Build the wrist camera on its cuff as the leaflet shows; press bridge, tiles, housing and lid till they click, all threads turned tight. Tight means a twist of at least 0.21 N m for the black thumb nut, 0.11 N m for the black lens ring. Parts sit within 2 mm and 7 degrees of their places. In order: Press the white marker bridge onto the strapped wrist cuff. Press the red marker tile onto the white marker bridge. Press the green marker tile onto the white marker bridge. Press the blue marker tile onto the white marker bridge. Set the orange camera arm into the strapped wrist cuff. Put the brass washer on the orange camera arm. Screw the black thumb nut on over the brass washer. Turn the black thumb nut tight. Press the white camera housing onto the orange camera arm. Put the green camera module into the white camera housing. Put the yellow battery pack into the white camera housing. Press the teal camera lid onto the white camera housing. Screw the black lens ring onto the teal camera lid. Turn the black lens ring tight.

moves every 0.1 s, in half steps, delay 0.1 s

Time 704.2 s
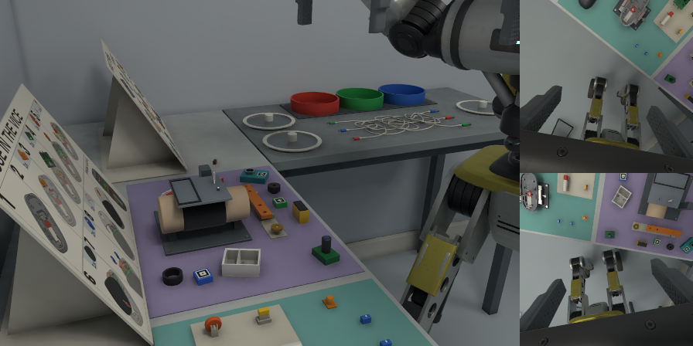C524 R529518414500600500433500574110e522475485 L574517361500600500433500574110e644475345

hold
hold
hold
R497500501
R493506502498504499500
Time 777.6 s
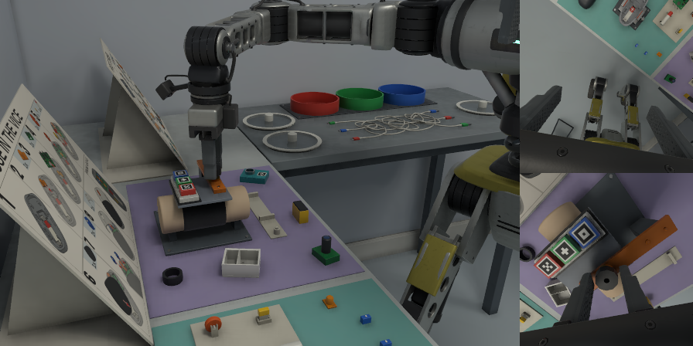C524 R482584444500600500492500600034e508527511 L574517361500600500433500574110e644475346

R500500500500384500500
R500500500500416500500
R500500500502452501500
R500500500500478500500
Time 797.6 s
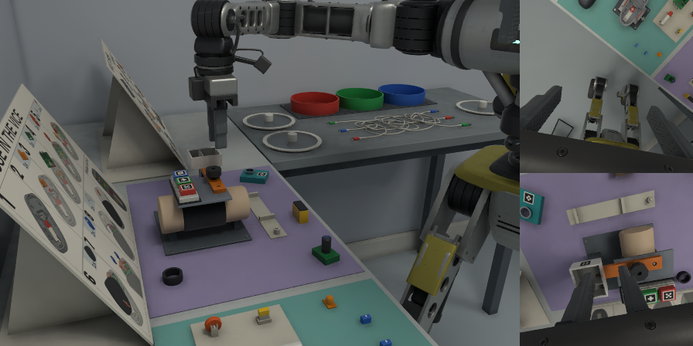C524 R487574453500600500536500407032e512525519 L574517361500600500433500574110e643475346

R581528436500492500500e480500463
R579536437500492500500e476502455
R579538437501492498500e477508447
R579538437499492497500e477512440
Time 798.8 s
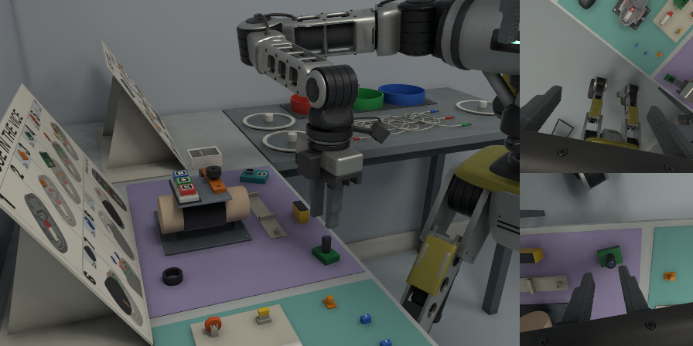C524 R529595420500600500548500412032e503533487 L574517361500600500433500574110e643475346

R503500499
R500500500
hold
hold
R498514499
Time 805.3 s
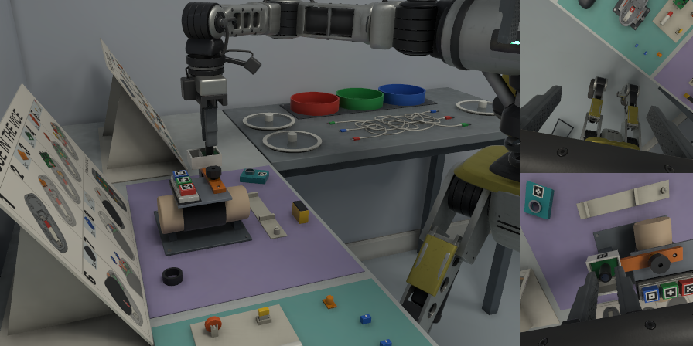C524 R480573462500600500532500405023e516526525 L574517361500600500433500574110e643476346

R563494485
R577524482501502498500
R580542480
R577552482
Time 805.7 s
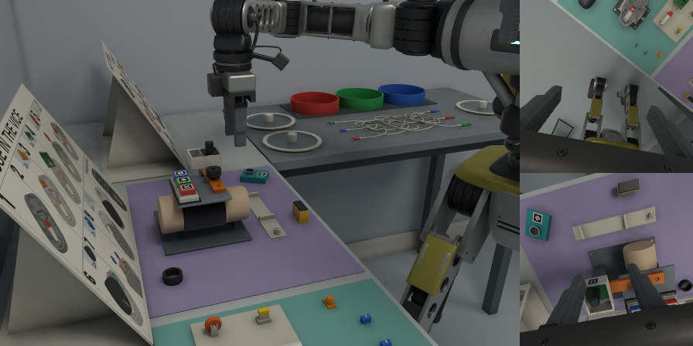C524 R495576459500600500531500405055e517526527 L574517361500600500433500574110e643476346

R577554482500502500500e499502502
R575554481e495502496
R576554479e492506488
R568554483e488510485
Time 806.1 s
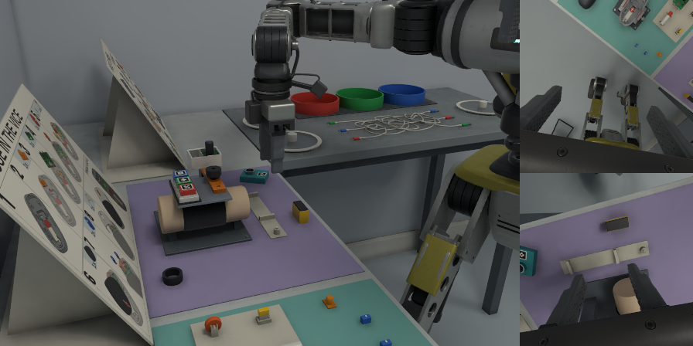C524 R512588454499600500530501405055e517527526 L574517361500600500433500574110e643475346

R554552488498502499500
R540544491
R528532493
R517520495
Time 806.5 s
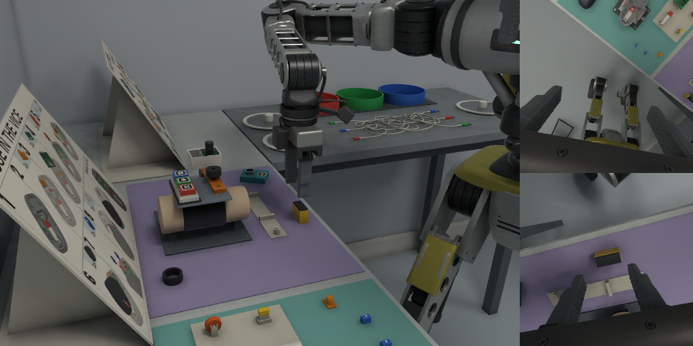C524 R521597452500600500529500404055e515529523 L574517361500600500433500574110e643475346

hold
hold
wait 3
R498500499
hold
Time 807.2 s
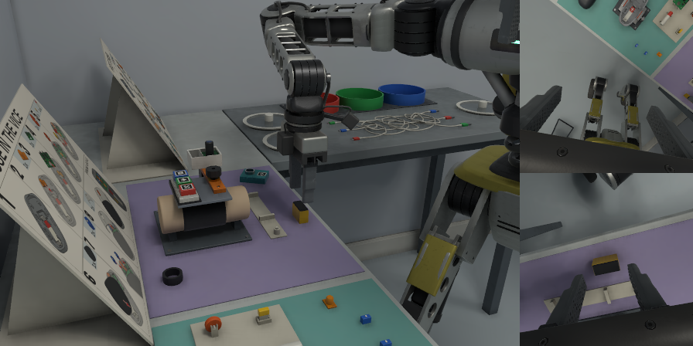C524 R522598452500600500529500404055e514530523 L574517361500600500433500574110e643475346

R498500499
hold
hold
R500516500
R502530501
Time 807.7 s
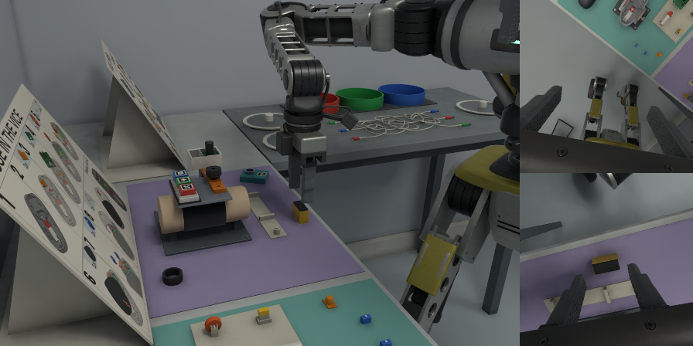C524 R521598452500600500529500404055e514530522 L574517361500600500433500574110e643475346

R502530501
R500522500
R500516500
R500514500
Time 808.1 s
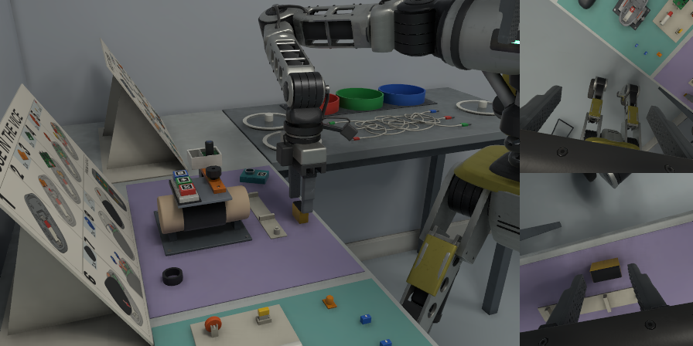C524 R522604452500600500529500404055e514532522 L574517361500600500433500574110e643475346

R500508500
R500504500
hold
R500502500501502498460
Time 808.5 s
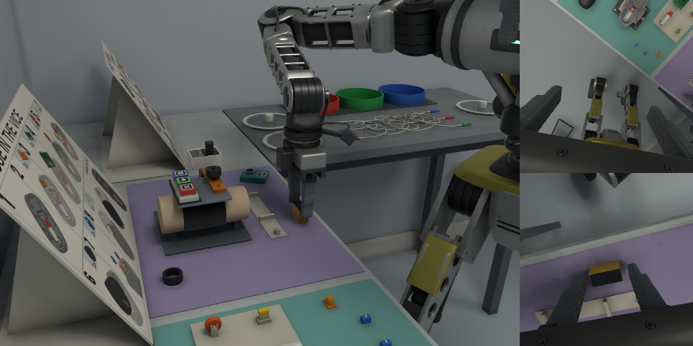C524 R522606452500600500529500404055e514532521 L574517361500600500433500574110e643475346

R500500500501500498460
R500500500500500500460
R500500500499500502490
R500492500502500501490
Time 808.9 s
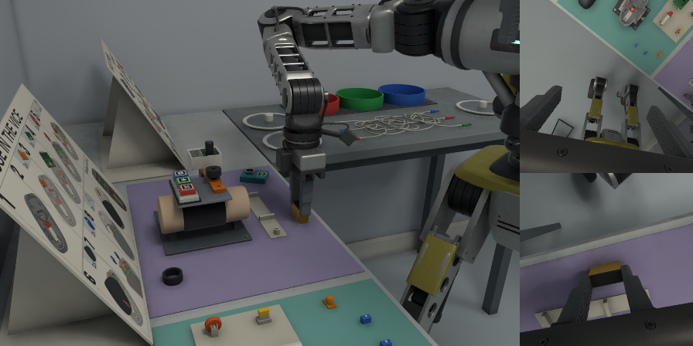C524 R522606452500600500529500404038e514532521 L574517361500600500433500574110e643475346

R497480501502500501490
R489464500500500500500
R477450504
R463438508
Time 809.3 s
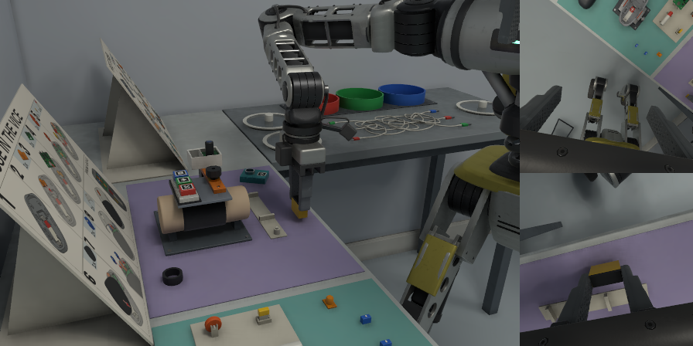C524 R521602452500600500529500404038e514531522 L574517361500600500433500574110e643475346

R446430508500498500500
R435428510
R429430512
R429430512
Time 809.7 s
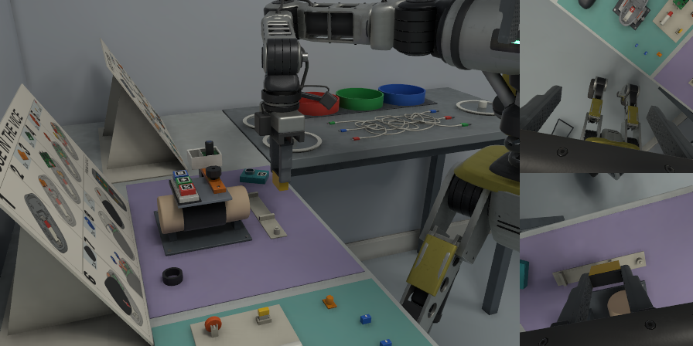C524 R508586454500600500530500405038e517527526 L574517361500600500433500574110e643475346

R429432512500498500500
R428432512
R428432512
R423444512502498501500
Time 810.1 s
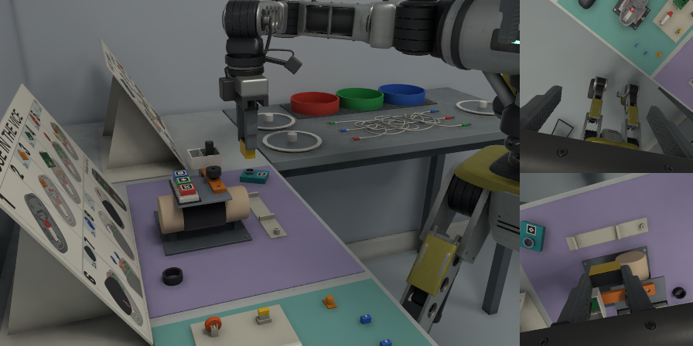C524 R493571457501600500531500405038e515525524 L574517361500600500433500574110e643475346

R413466515e487486476
R418498515
R436528511499498502500
R461544507
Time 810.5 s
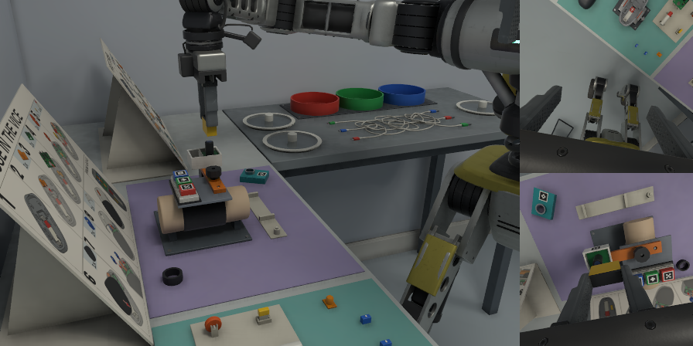C524 R476566460501600500532500405038e513523520 L574517361500600500433500574110e644475346

R480540503
R491526501
R497512501
hold
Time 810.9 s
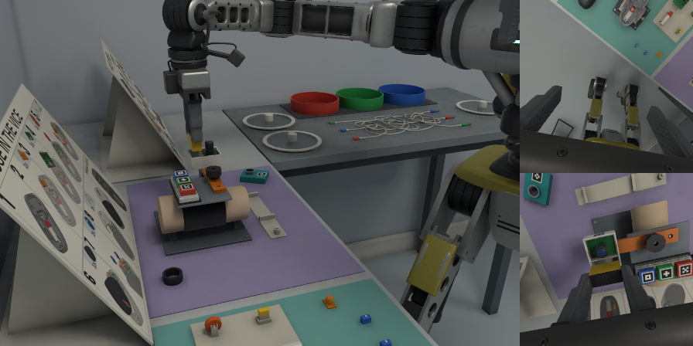C524 R472573461500600500533500405038e512525520 L574517361500600500433500574110e644475346

hold
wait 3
R502500501
hold
hold
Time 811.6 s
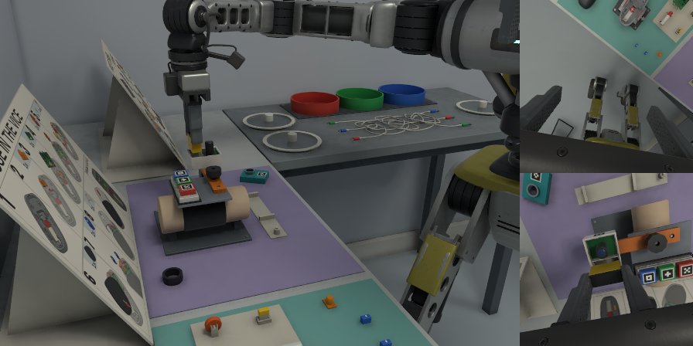C524 R472573461500600500532500405038e513525520 L574517361500600500433500574110e643475346

hold
R500504500
R498508499
R498510499
R500510500
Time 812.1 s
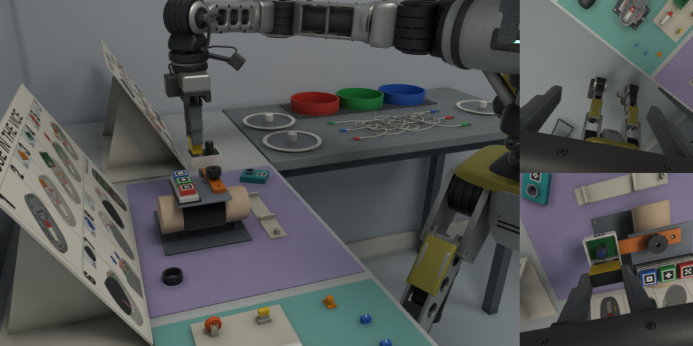C524 R472574461500600500532500405038e513525520 L574517361500600500433500574110e643475346

R500512500
R500514500
R500514500
R500514500
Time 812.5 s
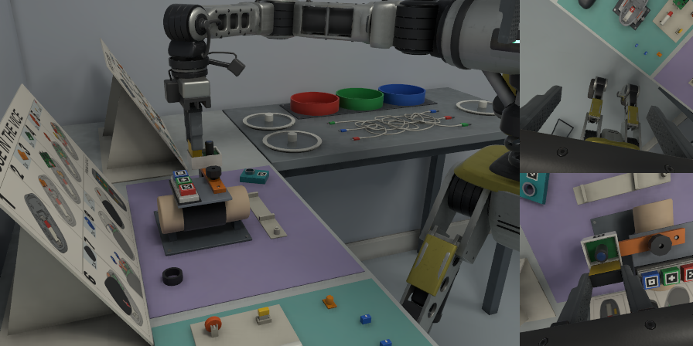C524 R472577461500600500532500405038e513526520 L574517361500600500433500574110e643475346

R500514500
R500514500
hold
hold
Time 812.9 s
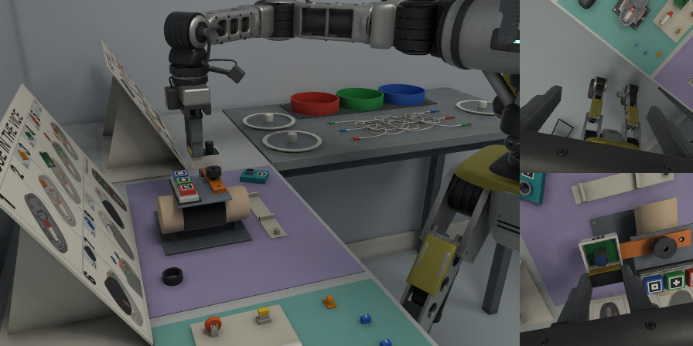C524 R472580461500600500532500405038e513526520 L574517361500600500433500574110e643475346

hold
R500500500500502500510
R500500500500502500508
R500500500500500500500
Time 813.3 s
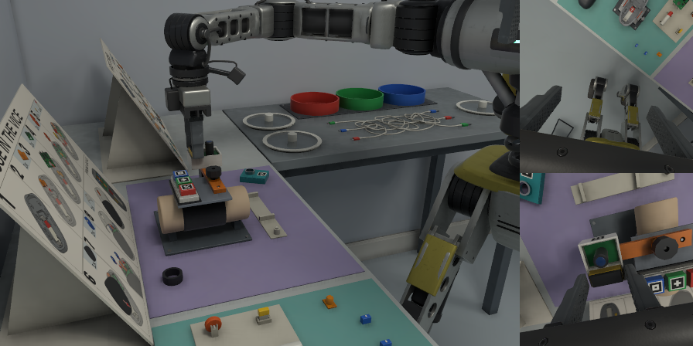C524 R472580461500600500532500405046e513526520 L574517361500600500433500574110e644475346

hold
R500494500
R502482501
R507464509500504500516
R516450521500510500500
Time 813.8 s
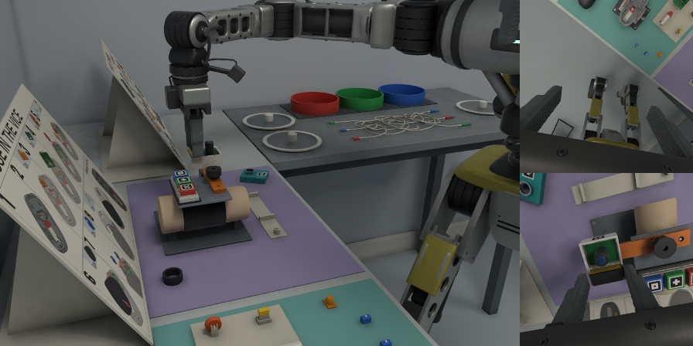C524 R472578461500600500532500405046e513526520 L574517361500600500433500574110e643475346

R532452541500518500500
R547466564500526500500
R555496578500532500500
R553530575500532500500
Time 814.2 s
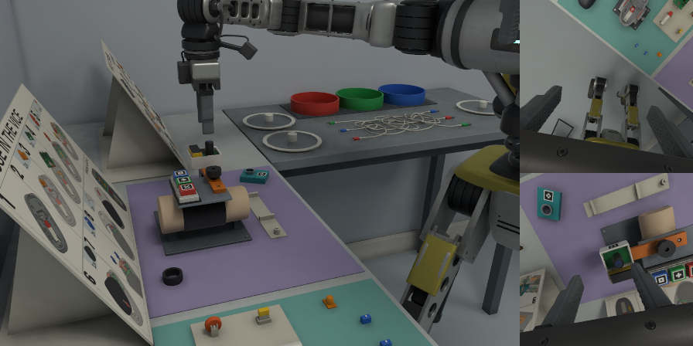C524 R480569471500600500517500401062e522525533 L574517361500600500433500574110e643475346

R550556567501528498500
R546568562501526498500
R544574561501526498500e562506546 Le502500501
R544576561500524500500
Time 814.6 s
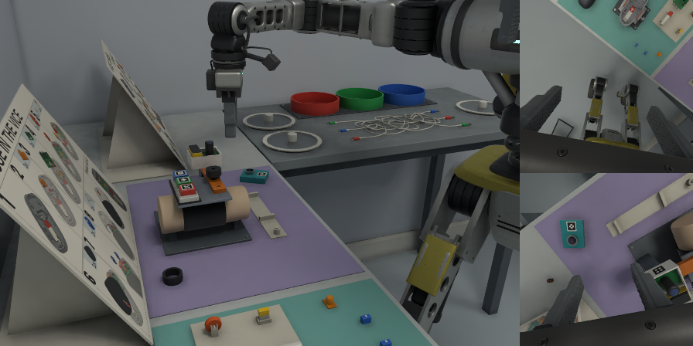C524 R489579484500600500498500400062e532525542 L574517361500600500433500574110e643475346

R538572552500522500500
R532568541500518500500
R523556530500512500500
R516540521500508500500
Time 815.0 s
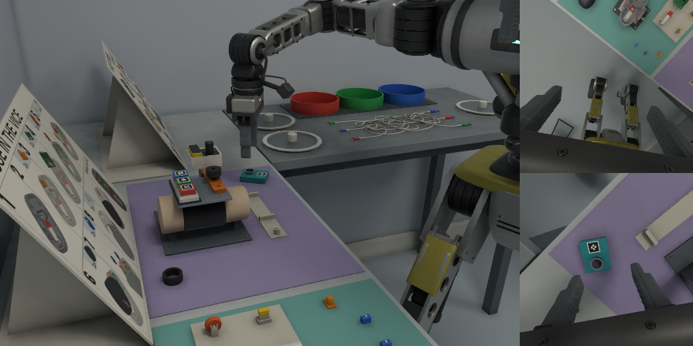C524 R498596496500600500480500402062e544525549 L574517361500600500433500574110e644475346

R508522512500506500500
R502508505
R501502503
hold
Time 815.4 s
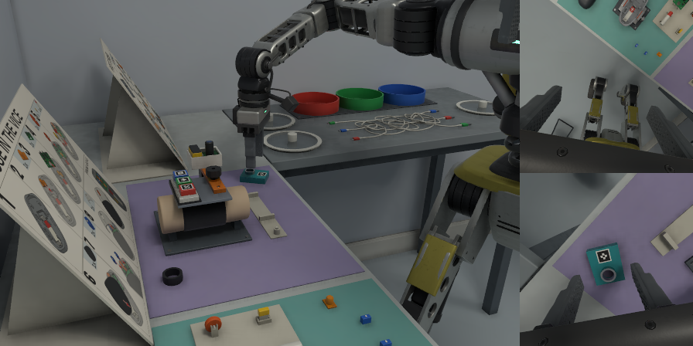C524 R499601498500600500477500403062e545524550 L574517361500600500433500574110e644475346

hold
R498516499500498500500
R498530499
R498534499
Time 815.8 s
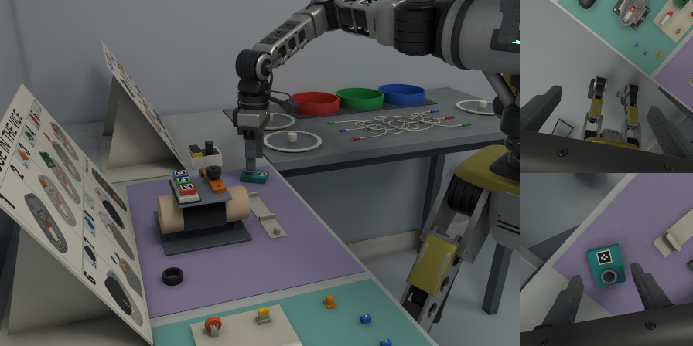C524 R499604498500600500478500402062e544524549 L574517361500600500433500574110e644475346

R499532497
R501528498
R502522501
R500512500
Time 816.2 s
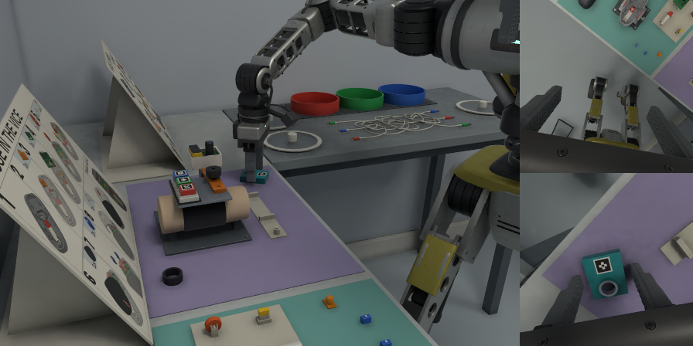C524 R499609498500600500478500402062e542524548 L574517361500600500433500574110e644475346

R500506500500500500460
R500502500500500500460
R500500500500500500460
R500500500500500500490
